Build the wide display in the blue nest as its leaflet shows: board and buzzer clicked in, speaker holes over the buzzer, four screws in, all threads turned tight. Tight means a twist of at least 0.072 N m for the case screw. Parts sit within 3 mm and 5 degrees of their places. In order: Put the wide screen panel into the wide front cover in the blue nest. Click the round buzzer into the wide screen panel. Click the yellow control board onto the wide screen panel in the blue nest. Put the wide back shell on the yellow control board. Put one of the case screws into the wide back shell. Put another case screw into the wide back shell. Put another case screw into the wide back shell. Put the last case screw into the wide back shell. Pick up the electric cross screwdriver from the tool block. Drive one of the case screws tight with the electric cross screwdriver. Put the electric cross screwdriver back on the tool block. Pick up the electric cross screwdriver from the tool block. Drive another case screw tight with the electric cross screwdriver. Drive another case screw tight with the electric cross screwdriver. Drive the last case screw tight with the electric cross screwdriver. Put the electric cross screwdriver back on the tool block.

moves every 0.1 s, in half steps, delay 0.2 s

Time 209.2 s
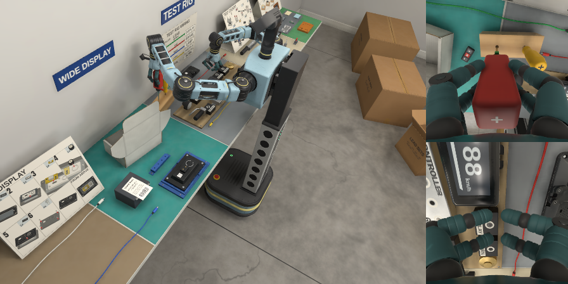C548 R531799678500600500412499548009t519487609i519512609m481513609r481488609e596746719 L454765596504600499534500594030t519523629i519476630m481475631r481526630e492727534

L503544499
L504548499
L504548499
L503546499
L503536499
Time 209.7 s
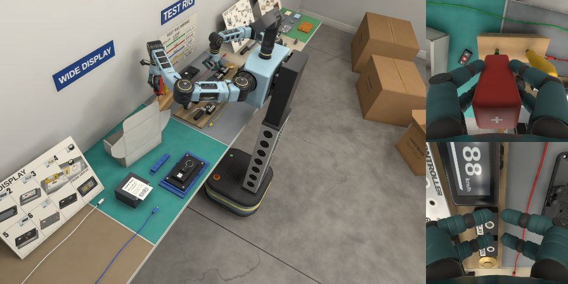C548 R531799678500600500412499548009t519487609i519512609m481513609r481488609e596746719 L454774596504600499534500594030t519523629i519476630m481475631r481526630e492730533

L503528499
L503518499
L503510499
hold
hold
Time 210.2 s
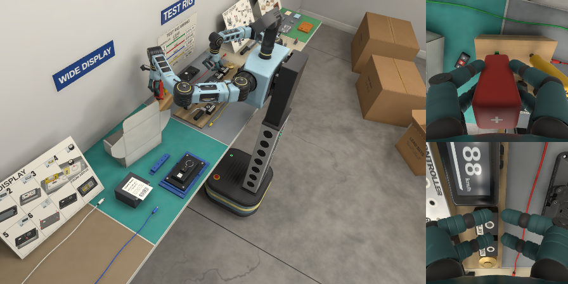C548 R531799678500600500412499548009t519487609i519512609m481513609r481488609e596746719 L453781596504600499534500594030t519523629i519476630m481475631r481526630e492733532

hold
L504500501t499482493i500529488m500533485r500467485
Lt500494498i500510497m500512497r500488497
Lt500501500i500499500m500499500r500501500
L503498499t500503500i500497500m500497500r500503500
Lt500504500i500496500m500496500r500505500
Lt500516501i500485500m500486500r500515500
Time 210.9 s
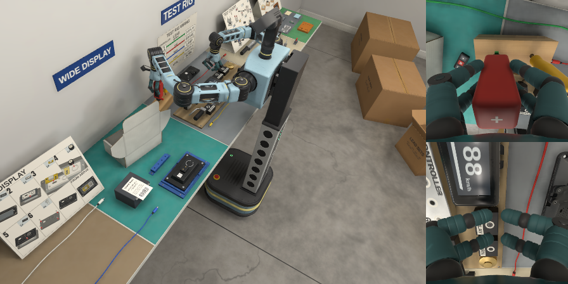C548 R531798678500600500412499548009t519487609i519512609m481513609r481488609e596746719 L454781596504600499534500594034t520525630i519474630m481472631r481528631e492733532

Lt499515501i500485500r500513500
Lt499510501i500489500m500491500r500508500
hold
hold
Li500500501
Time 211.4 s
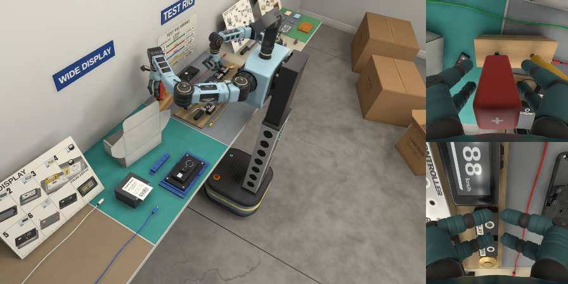C548 R531799678500600500412499548009t519487609i519512609m481513609r481488609e596746719 L454781596504600499534500594065t519541631i519459630m481460631r481541631e492733532

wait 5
L502496501
L502486501
L503472499
L503450499
L503432499
L503416499
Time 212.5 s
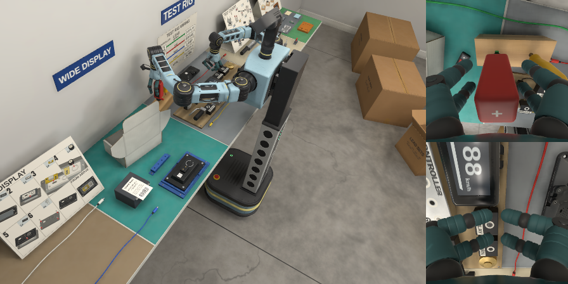C548 R531799678500600500412499548009t519487609i519512609m481513609r481488609e596746719 L454779596504600499534500594065t519541631i519459631m481459631r481541631e492733532

L502408501
L502410501
L504420501
L504440499e501464515
L503456499
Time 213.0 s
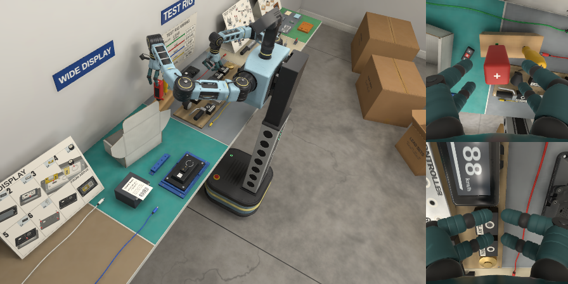C548 R531799678500600500412499548009t519487609i519512609m481513609r481488609e596746719 L453762596504600499534500594065t519541631i519459631m481459631r481541631e492727534

L503474499
L503486499
hold
hold
hold
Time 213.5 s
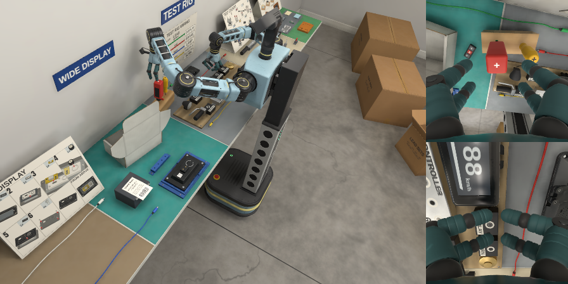C548 R531799678500600500412499548009t519487609i519512609m481513609r481488609e596746719 L454755596504600499534500594065t519541631i519459631m481459631r481541631e492722536

hold
hold
hold
hold
hold
